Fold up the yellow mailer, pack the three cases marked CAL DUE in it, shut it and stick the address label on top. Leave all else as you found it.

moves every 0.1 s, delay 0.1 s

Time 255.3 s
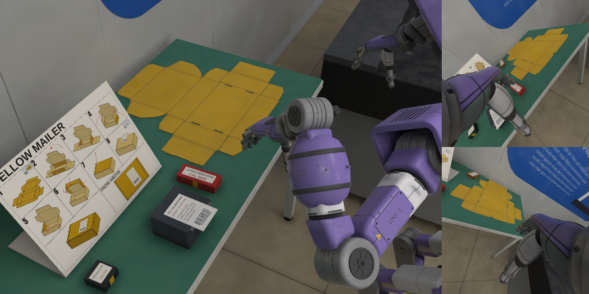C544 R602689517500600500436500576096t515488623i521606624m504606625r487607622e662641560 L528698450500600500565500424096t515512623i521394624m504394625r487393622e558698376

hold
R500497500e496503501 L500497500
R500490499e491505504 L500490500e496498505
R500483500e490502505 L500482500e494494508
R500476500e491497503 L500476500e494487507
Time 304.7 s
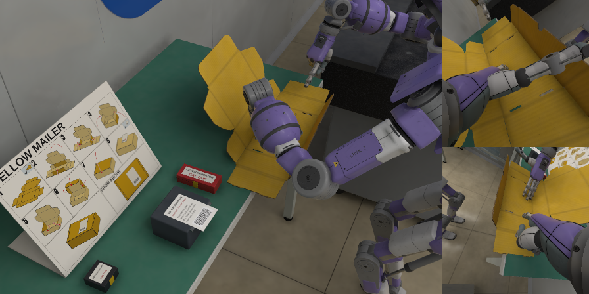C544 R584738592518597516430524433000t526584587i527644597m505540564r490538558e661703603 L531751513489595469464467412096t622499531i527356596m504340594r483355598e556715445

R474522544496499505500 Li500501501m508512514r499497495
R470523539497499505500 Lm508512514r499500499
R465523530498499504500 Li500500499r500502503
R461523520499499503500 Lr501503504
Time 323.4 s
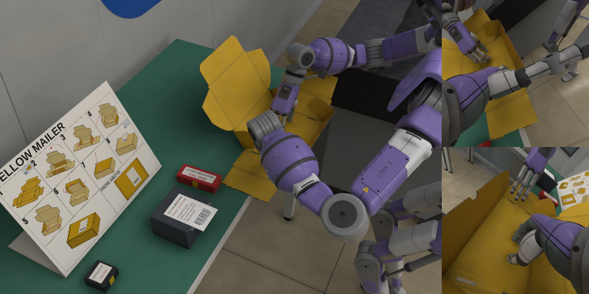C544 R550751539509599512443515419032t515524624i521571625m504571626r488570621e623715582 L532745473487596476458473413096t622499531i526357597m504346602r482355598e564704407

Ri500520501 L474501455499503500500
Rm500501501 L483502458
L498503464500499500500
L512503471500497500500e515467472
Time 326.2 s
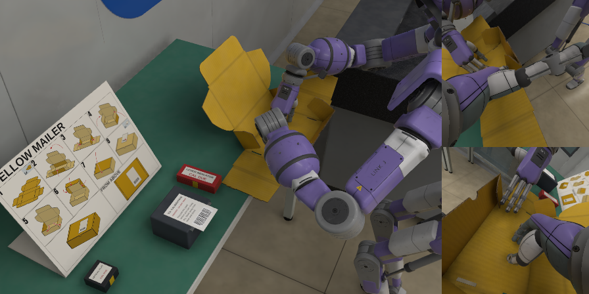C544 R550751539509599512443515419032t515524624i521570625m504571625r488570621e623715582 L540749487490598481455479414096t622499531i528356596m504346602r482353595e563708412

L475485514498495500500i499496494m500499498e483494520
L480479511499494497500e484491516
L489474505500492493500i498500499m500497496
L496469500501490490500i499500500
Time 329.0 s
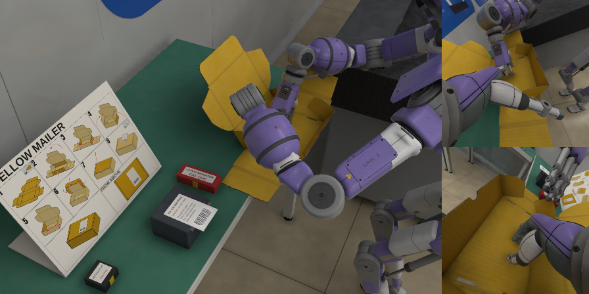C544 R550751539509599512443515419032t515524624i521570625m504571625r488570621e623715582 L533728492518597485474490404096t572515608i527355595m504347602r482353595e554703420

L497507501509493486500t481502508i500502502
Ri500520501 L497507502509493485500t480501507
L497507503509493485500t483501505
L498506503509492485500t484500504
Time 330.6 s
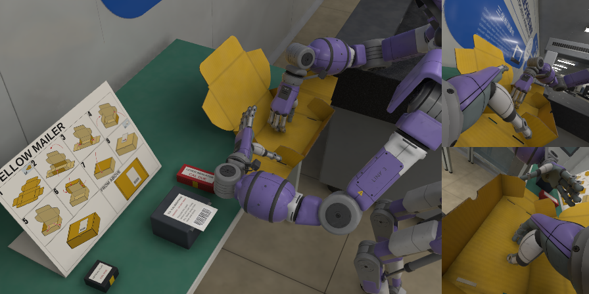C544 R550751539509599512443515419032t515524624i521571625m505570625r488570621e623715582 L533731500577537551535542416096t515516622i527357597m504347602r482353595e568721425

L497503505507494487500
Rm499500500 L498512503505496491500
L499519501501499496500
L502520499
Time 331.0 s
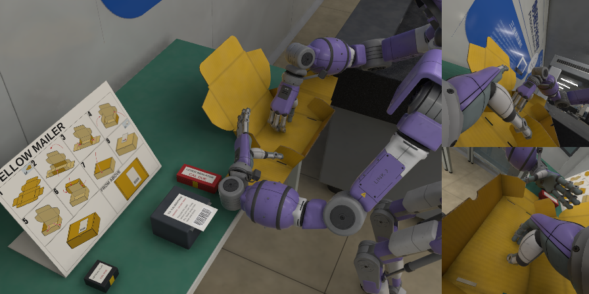C544 R550751539509599512443515419032t515524624i521570625m504570625r488570621e623715582 L532734501578520560548543423096t515516622i527357597m504347602r482353595e572725428

Ri500520501 L506517497499500501500
L513514495498499504500e512503487
L517511494498497507500r499500499e518503480
L518511495498495506500r496499498
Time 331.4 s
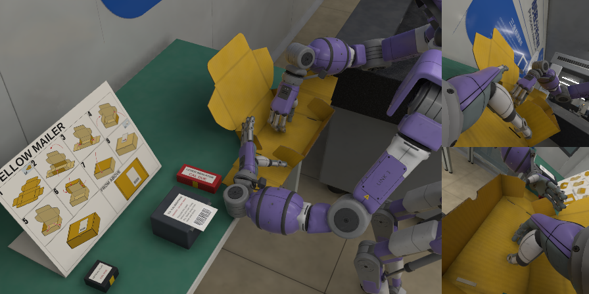C544 R550751539509599512443515419032t515524624i521570625m504570625r488570621e623715582 L537740500576524560547544423096t515516622i527357597m504347602r485351593e575727427

L518511497497494504500r492498496
L516509499496492502500r488497494
L513508502497489500500r487497494
L510506507498485498500r487497494
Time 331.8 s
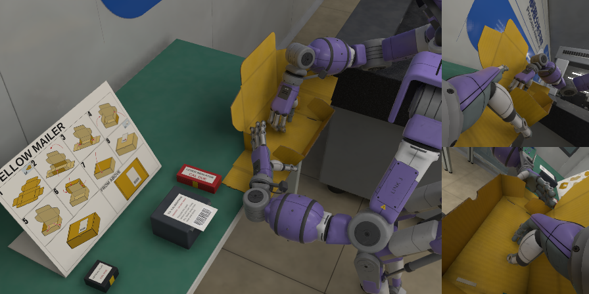C544 R550751539509599512443515419032t515524624i521570625m504570625r488570621e623715582 L544743499566532568552546428096t515516622i527357597m504347602r483349590e585729418

L507503511498484496500r488500497
L503500509499489492500r490504504
L500498507501494488500t500497501r492507510
L498496506501497483500t502494502r494508511
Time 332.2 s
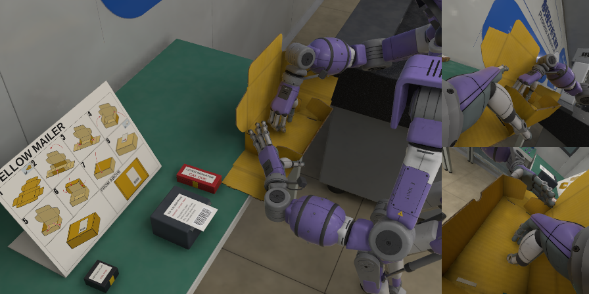C544 R550751539509599512443515419032t515524624i521570625m504570625r488570621e623715582 L546742502554529579566543439096t513519620i527357597m504347602r480348588e597731414

L497496506500498481500t506490504r494508510
L497500505497498485500t505487504r493508510
R501511501 L498504504494499489500t505490504r490506506
R501503501502501498500i500519502 Lt504495502r488501500
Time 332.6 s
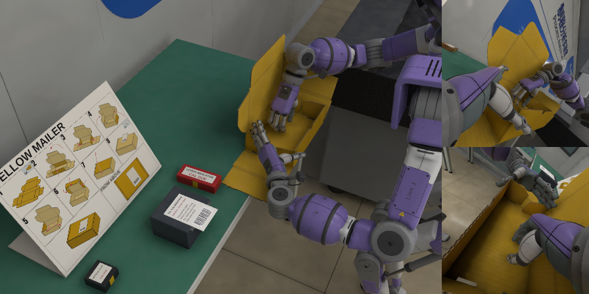C544 R550751539509599512443515419032t515524624i521571625m504570625r488570621e623715582 L546739504556520581575531441096t517512623i527357597m504347602r487354597e598731414

R501492500502502498500 L498506502497500494500
R501474498502504499500
R501458498501505500500i500495499 L498506501t491510496r488502502
R504452502500505500500i500484499 Lt490512495
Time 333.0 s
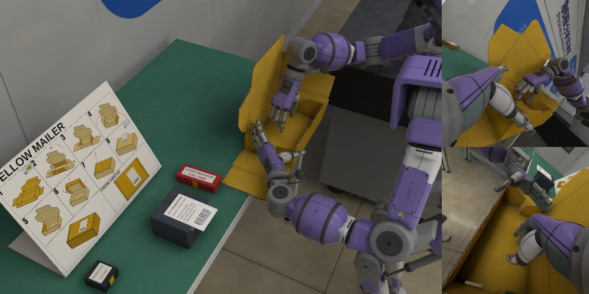C544 R551743539510598514440517422041t515524624i521589627m504570625r488570621e622713582 L546739504556520581575529441096t521510624i527357597m504347602r489352594e598730413

R509455509498504501500i500484498 Lt490511495r488502502
R517464523496502502500i500490499 Lt494506496r488502502
R525473535495501503500i500496499 Lt495504497r488502502
R529481541494500505500 Lt495499500r488503502
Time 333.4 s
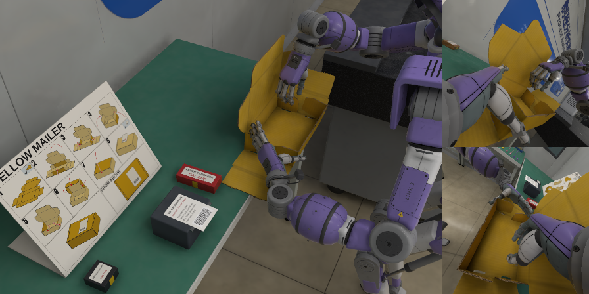C544 R557725545508599510436513424032t515523624i521571626m504570625r488570621e623708588 L545740504556520580575529441096t509523618i527357597m504347602r490353595e598730413

R530487543493500505500 Lt495489504r488504504
R530493546493500505500 Lt497488504r489505505
R529498546493500505500 Lr489506507
R530500547492500506500
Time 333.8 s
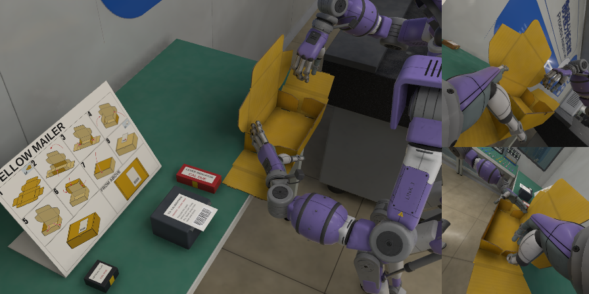C544 R570720564499600500435499424032t515524624i521571625m504570625r488570621e643706599 L545740504556520581575528441096t505516620i527357597m505347602r491355596e598730413

R531500547492500506500
R530500546493500506500
R526504541493500505500
R518514529493500505500
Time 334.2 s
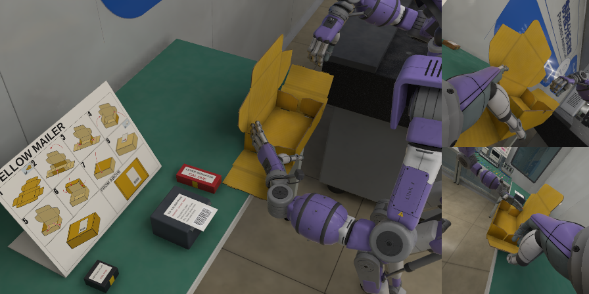C544 R583719583489599488436483425032t515524624i521571625m504570625r488570621e667702603 L545740504556520581575528441096t505515620i527357597m505347602r491355597e598730413

R511525518492500506500
R506535509491500507500
R502539503491500508500
R500532500493500506500
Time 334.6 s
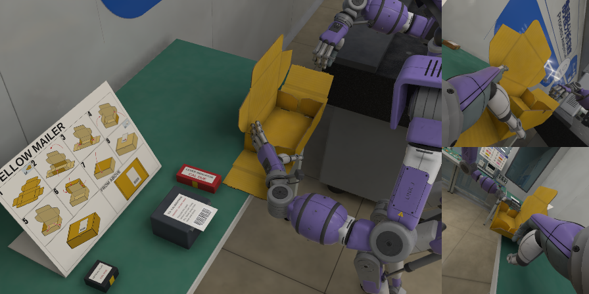C544 R588731590478594475439467428032t515524624i521571625m504570625r488570621e677706599 L545740504556520581575528441096t505515620i527357597m505347602r491355597e598730413

R499521500496500503500
R499510500
R499503500500500500500
hold
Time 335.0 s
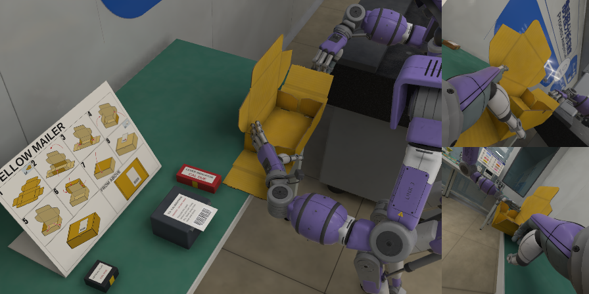C544 R587738589474592469441460430032t515524624i521571625m504570625r488570621e678712595 L545740504556520581575528441096t505515620i527357597m505347602r491355597e598730413

hold
L499505502
L498505503
L498505503
L498505503
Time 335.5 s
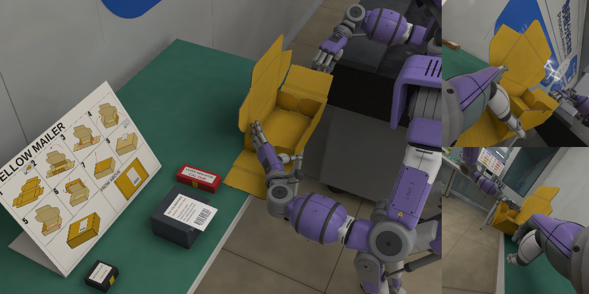C544 R587738589474592470441460430032t515524624i521571625m504570625r488570621e678712595 L545740505556520581575528441096t505515620i527357597m505347602r491356598e597730413

Lr488499499
Lr488497498
hold
Lr488499499
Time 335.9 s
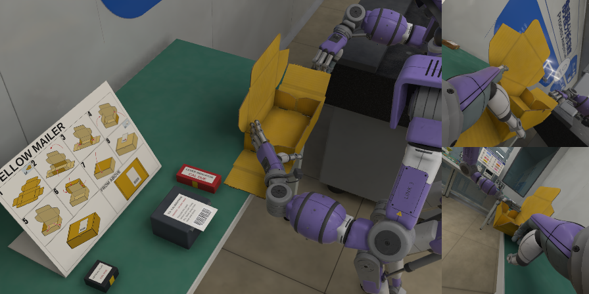C544 R587738589474592470441460430032t515524624i521571625m504570625r488570621e678712595 L545740505556520580575528441096t505514621i527357597m505347602r491354596e597731413

Lr488502503
R497500499499499500500 L498505501r488503504
R492499496498497501500 L497505502
R486498494498495501500 L497505503
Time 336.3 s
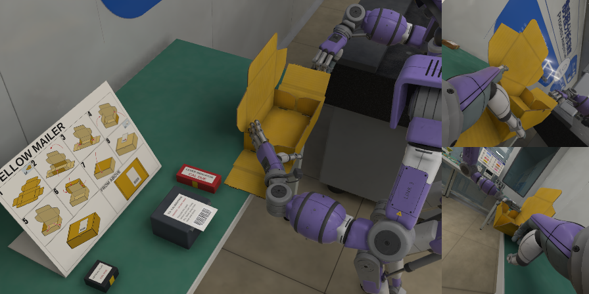C544 R587738589474591469441459430032t515524624i521571625m504570625r488570621e677712595 L545740505556520580575528441096t505514621i527357597m505347602r491352594e597731413

R483498492498494501500 L496506503
R482498491498494502500
R481498491497494502500 Lr488499499
R482497492497494502500 Lr487496495
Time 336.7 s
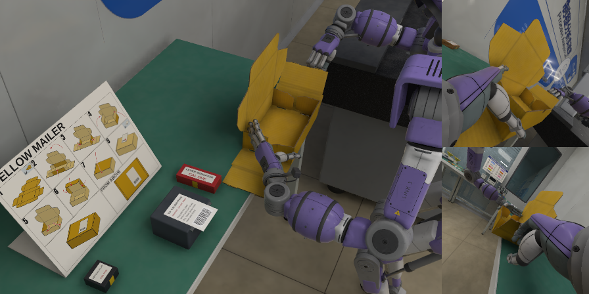C544 R581737586475590464448456427032t515524624i521571625m504570625r488570621e669714595 L544740506556520580575528441096t505514620i527357597m505347602r492353595e596731414

R484498493498494502500m501500500
R488499495499496501500 Lr487497494
R494499498 Lr487497494
hold
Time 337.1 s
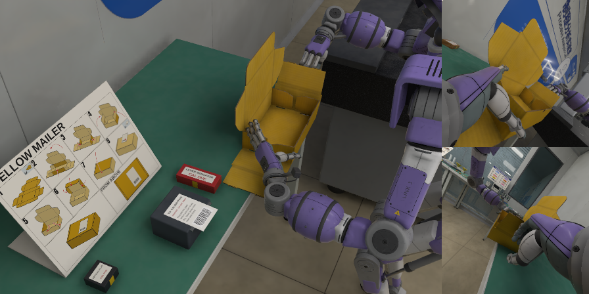C544 R574736582476588459455452424032t515524624i521571625m504570625r488570621e660715594 L544740506556520580575528440096t505514621i527357597m505347602r491350590e596731414

R500500500500500500500
hold
Rm499500500
R499501501 L498504502498501496500
